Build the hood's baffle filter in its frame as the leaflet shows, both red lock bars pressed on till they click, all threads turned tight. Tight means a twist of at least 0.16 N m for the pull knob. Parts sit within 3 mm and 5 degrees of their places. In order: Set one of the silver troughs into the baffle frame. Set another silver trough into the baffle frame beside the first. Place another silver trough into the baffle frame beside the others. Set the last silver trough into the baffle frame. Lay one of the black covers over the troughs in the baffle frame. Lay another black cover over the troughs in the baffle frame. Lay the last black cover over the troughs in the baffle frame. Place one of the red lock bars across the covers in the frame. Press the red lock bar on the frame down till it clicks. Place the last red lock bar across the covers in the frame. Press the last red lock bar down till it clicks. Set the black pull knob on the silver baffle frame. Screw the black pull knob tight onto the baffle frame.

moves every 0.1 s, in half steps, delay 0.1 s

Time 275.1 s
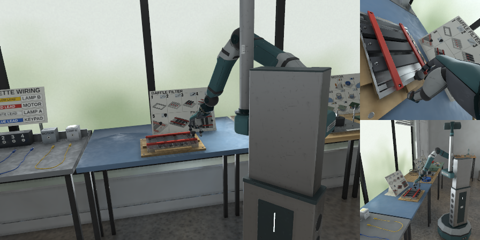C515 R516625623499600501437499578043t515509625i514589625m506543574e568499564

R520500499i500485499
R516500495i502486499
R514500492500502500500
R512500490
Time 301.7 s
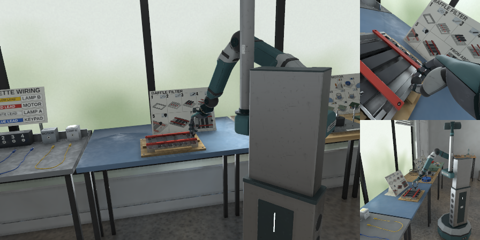C515 R512625627478597492465500594020t517529624i525564625m505562624e568503566

Rt501527490i497486495m500489496
Rt500512497i499494498m500495499
Rt500499500i500501500m500501500
Rt500497500i500503500m500503500
R499502498t500496500i500505500m500505500
Rt499493500i499508500m500509501
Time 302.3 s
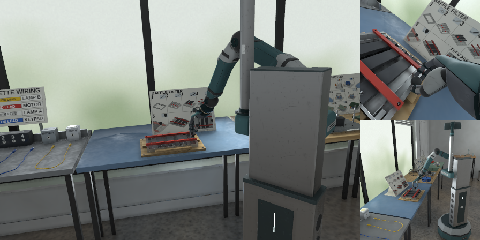C515 R512625627478597492465500594027t517525624i525567625m505566624e568503566

Ri499506500m501509501
Rt499497500i499503500m501504501
hold
hold
R500496500502496496500
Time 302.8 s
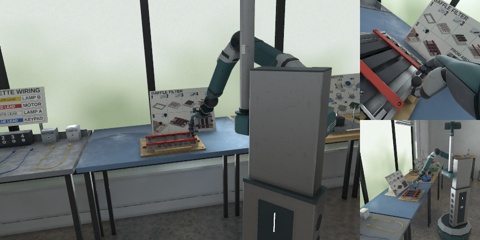C515 R512625627478597492465500594038t516520624i524573625m506573625e568503566

R497492500504490492500
R497486500506482488500
R496484498507478484500
R496484498507476484500
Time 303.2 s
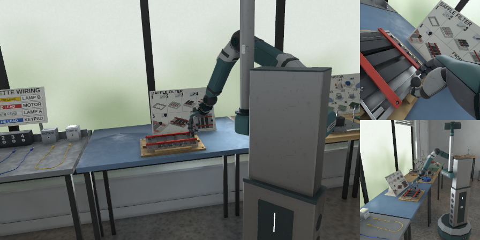C515 R512623627486599493455500589038t516520624i524573625m506573625e568501565

R496484498510474484500
R497484500509476485500
R499486498508478488500
R499490498507484492500
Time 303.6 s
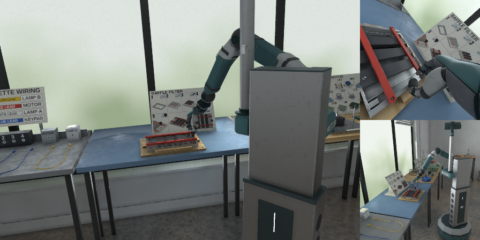C515 R511620627497600498441500580038t516520624i524573625m506573625e568500564

R499494498505490493500
hold
R500498500502498499500
hold
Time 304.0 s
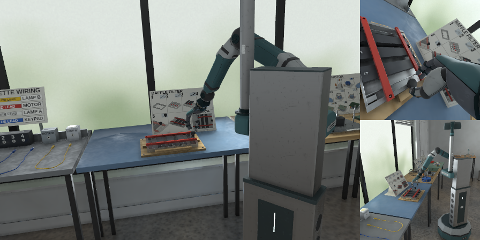C515 R511620627500600500437500577038t516520624i524573625m506573625e568499564

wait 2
Rt499497501i499505501m500496498
Rt499487502i497515502m499483487
Rt499476500i495525500m499473469
Rt500473498i494525497m500477461
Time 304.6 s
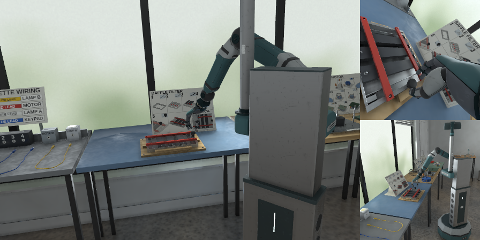C515 R511619627500600500437500577046t515512626i522584627m505560616e568499564

Rt500481497i494516496m501489468
hold
Rm500499493
Ri500501500m500501496
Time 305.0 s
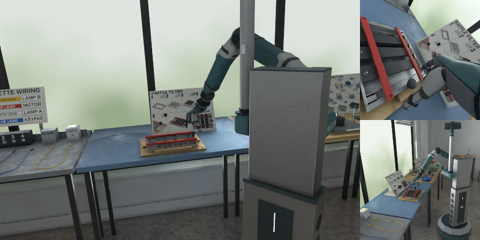C515 R511619627500600500437500577070t515489623i515605623m506543578e568499564

Rm500501497
Rt500514501i500483502
R499504498t501516501i500482502
R499506498t501514501i500485501
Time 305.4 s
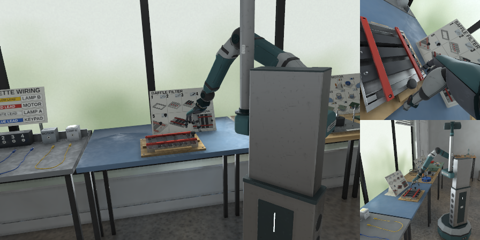C515 R511619627500600500437500577066t515492624i515601625m506544575e568499564

R500506500t500506500i500495500
R502506499i499500500
R502506499t500509500i500493500m500500499
R499506498t500502500i500498500
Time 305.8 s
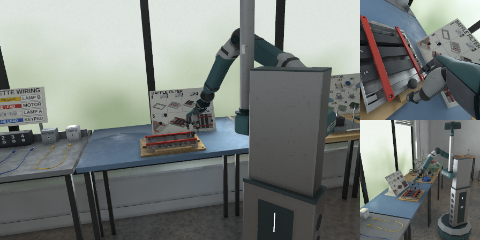C515 R511621627500600500437500577045t515505624i515587626m506544575e568500564

R500506500t500508500i501492500
R500508500t500499500i500502500
R502508499i500502500m500500501
R499506498
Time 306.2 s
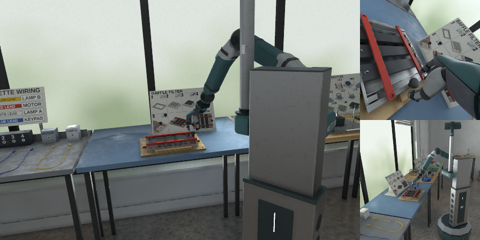C515 R511622627500600500437500577036t515512625i515581626m506544574e567501564

R499506498
R500506500
R500506500
R500504500
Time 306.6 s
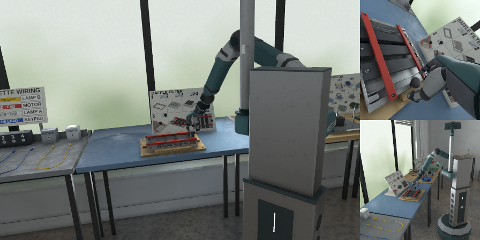C515 R511624627500600500436500577040t515509625i515584626m506544575e567502565

R500506500
R500506500500502500500
hold
hold
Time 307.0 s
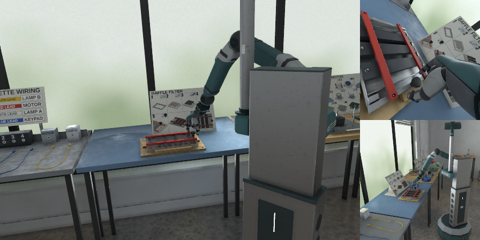C515 R511625627500600500437500578040t515509625i515584626m506544575e567503565

R502498499500500500500
hold
R502500499
R506500498
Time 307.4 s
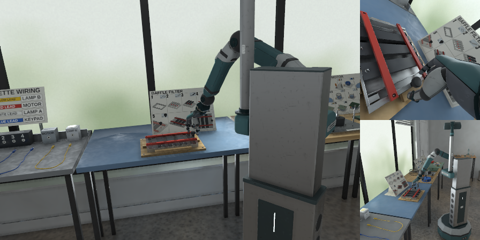C515 R511625627500600500437500578040t515509625i515584626m506544575e567503565

R511500494
R512500493
R511500494500502500500
R510498497
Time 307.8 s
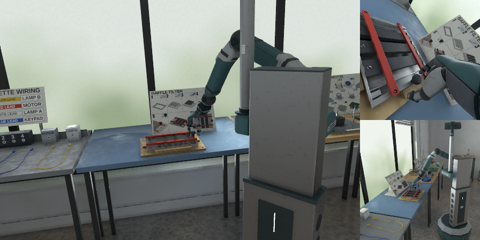C515 R513625626500600500437500578040t515509625i515584626m506544575e567502565

R512500496
R513500494
R511500494
R511500494
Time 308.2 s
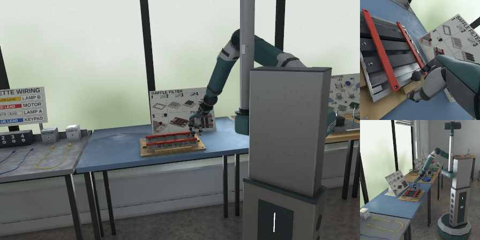C515 R516625625500600500438500578040t515509625i515584626m506544575e568500565

R511500494500502500500
R512500493
R512500493
R512500493i500497500
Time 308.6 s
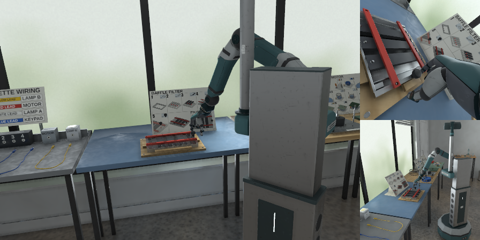C515 R518625624500600500438500579042t515509625i515588625m506544575e569499564

R512500493i500495500
R512500493i501494500
R511500491i501493500
R508500488i501493500
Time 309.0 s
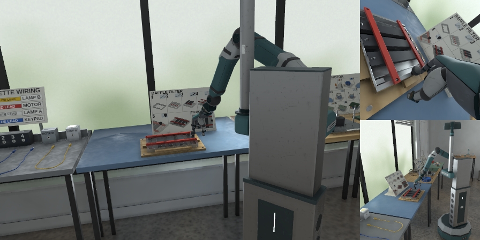C515 R520625623500600500439500579042t515509625i514587625m506544575e570499564

R506500485i501493500
R502500486
R497502484
R495500484499498498500
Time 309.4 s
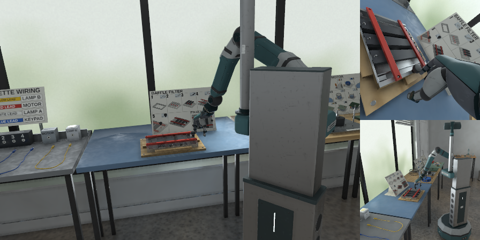C515 R521625621500600500439500579040t515509625i514584625m506544575e570497564

R491500482499496498500i503496501
R486500483
R483502485500496500500i504499501
R477502485500494500500i504502501
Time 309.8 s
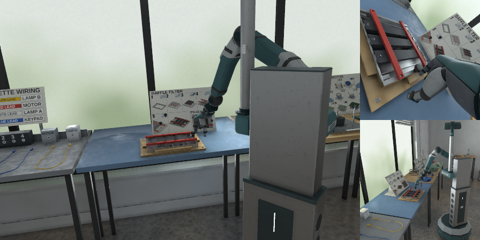C515 R521625619500600500438500579037t515509625i513578625m506544574e570497563

R475502484i505505501
R472502484i505507501
R500502503500500500500i505512500 B500500500
Ri503514500
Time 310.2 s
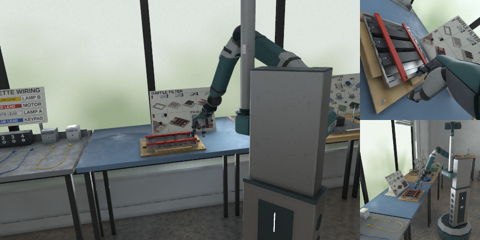C515 R519625617500600500437500578036t515509625i519575626m506544575e569497562

R509500511i502515500
R501500507500500500500i500516499
Ri499516499
Ri497517499
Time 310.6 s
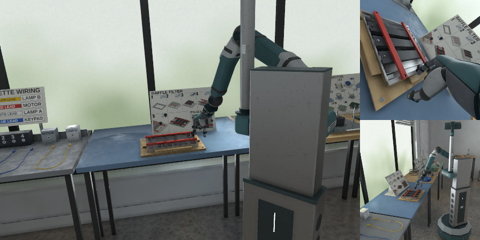C515 R521625617500600500438500578037t515509625i521578626m506544575e569497563

R499494508i497518499
R503480503i496519498
R501472507502498499500i496519498
R483476521503492495500i496517498
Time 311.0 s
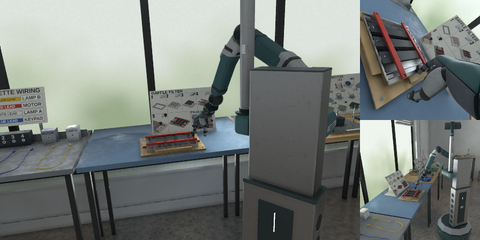C515 R521623617500600500438500578040t515509625i518584626m506544575e570495562

R466484535507486492500i495513498
R459494541508482491500i498495500
R460496540508482491500i500488501
R467498532508484491500i502489502
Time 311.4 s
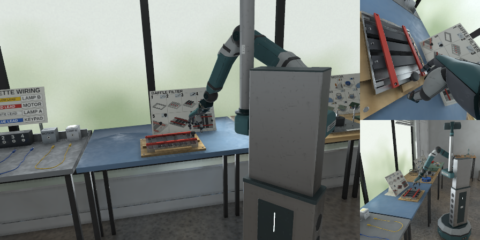C515 R514620625506600505429501570044t515509625i514591625m506544575e569498563

R475496523506488495500i501494501
R487498513
R495498504503498500500
Ri500499500
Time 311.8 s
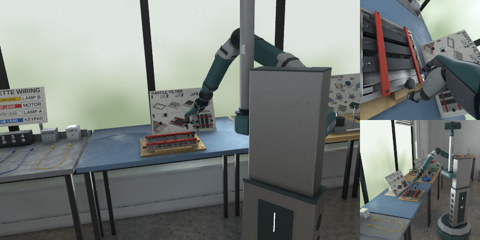C515 R511620628508599508425501566041t515509625i515585626m506544575e567500563

hold
Ri501500500
Rt500496501i502505501m500500508
Rt500489501i504510501m499507528
Rt500483499i506517499m499534545
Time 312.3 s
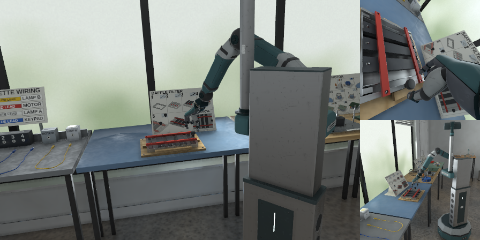C515 R511620628508599509425500566045t515506625i516588626m506543580e567500563

Rt500484498i506512499m500557539
Ri505510498m501546521
Rm501528503
Rm501513499
